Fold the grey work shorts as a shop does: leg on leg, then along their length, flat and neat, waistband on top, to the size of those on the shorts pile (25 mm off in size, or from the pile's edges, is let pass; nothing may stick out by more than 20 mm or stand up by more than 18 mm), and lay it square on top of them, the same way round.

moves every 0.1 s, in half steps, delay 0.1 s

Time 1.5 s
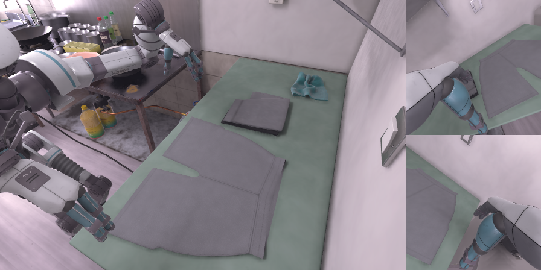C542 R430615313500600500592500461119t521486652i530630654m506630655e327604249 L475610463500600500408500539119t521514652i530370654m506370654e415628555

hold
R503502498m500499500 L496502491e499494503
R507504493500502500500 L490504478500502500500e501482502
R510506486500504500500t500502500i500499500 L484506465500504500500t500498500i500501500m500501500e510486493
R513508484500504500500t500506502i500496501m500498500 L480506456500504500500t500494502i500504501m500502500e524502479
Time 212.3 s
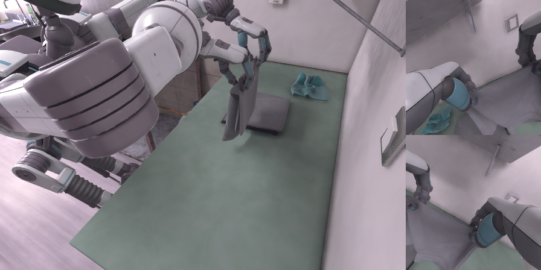C542 R527598415528596501588475461003t522547652i530571654m505571653e469540312 L547598458518596479411525538002t523450652i530428654m506428654e448558574

L504502502
hold
hold
hold
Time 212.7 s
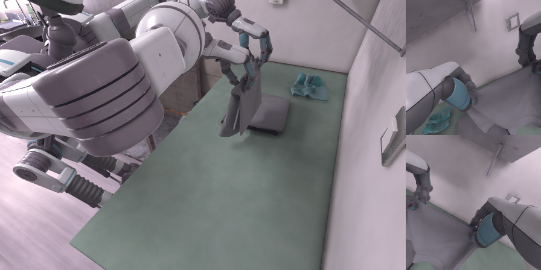C542 R528598416528596501589475461003t522547652i530571654m505571653e470540312 L548599459518596479411525538002t523450652i530428654m506428654e448559574

hold
hold
hold
hold
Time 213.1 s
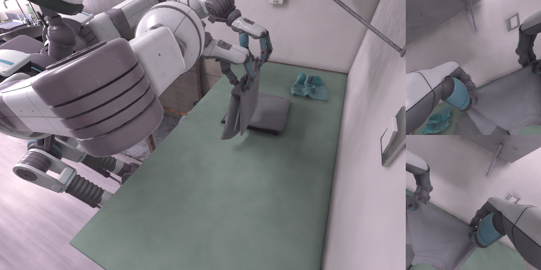C542 R528598416527596501589475461003t522547652i530571654m505571653e470540312 L548599459518596479411525538002t523450652i530428654m506428654e448559574

hold
hold
hold
hold
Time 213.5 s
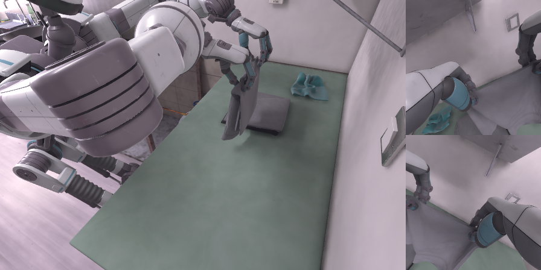C542 R528598416528596501589475461003t522547652i530571654m505571653e470540312 L548599459518596479411525538002t523450652i530428654m506428654e448559574

hold
hold
hold
hold
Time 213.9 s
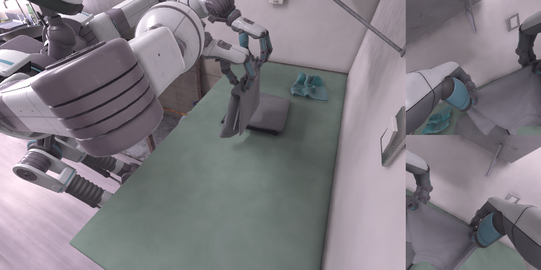C542 R528598416528596501589475461003t522547652i530571654m505571653e470540312 L548599459518596479411525538002t523450652i530428654m506428654e448559574

hold
hold
hold
hold
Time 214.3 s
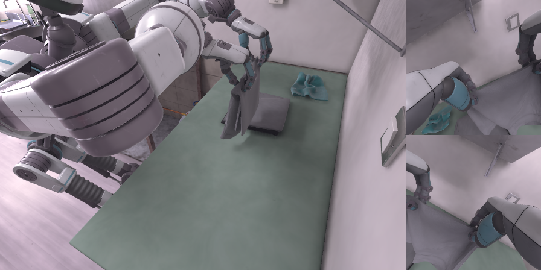C542 R528598416528596501589475461003t522547652i530571654m505571653e470540312 L548599459518596479411525538002t523450652i530428654m506428654e448559574

hold
hold
hold
hold
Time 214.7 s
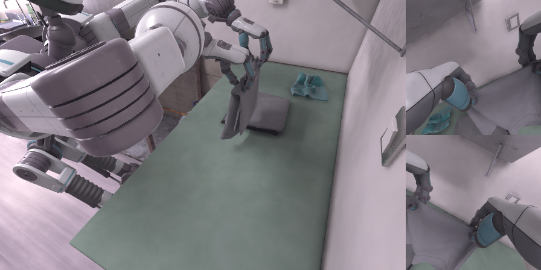C542 R528598416528596501589475461003t522547652i530571654m505571653e470540312 L548599459518596479411525538002t523450652i530428654m506428654e448559574

hold
hold
hold
hold
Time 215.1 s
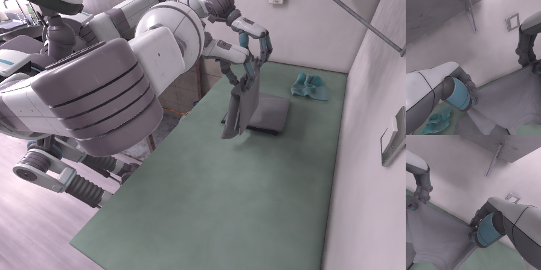C542 R528598416528596501589475461003t522547652i530571654m505571653e470540312 L548599459518596479411525538002t523450652i530428654m506428654e448559574

hold
hold
hold
hold
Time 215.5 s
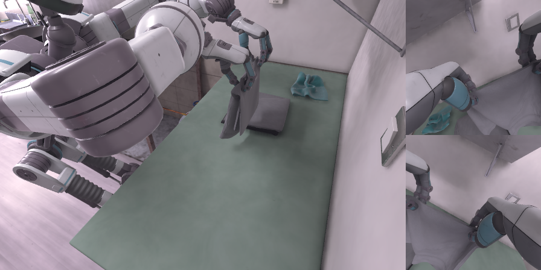C542 R528598416528596501589475461003t522547652i530571654m505571653e470540312 L548599459518596479411525538002t523450652i530428654m506428654e448559574

hold
hold
hold
hold
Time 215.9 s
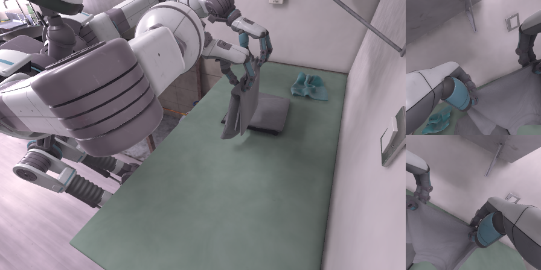C542 R528598416528596501589475461003t522547652i530571654m505571653e470540312 L548599459518596479411525538002t523450652i530428654m506428654e448559574

hold
hold
hold
hold
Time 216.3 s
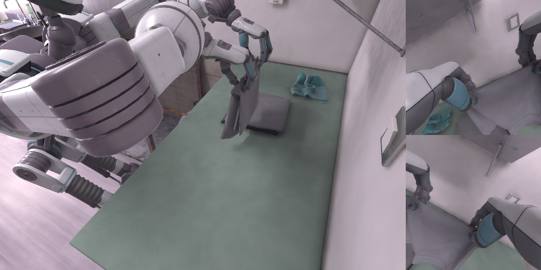C542 R528598416528596501589475461003t522547652i530571654m505571653e470540312 L548599459518596479411525538002t523450652i530428654m506428654e448559574

hold
hold
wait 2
R498498508 L498498508
R498498516 L498498516
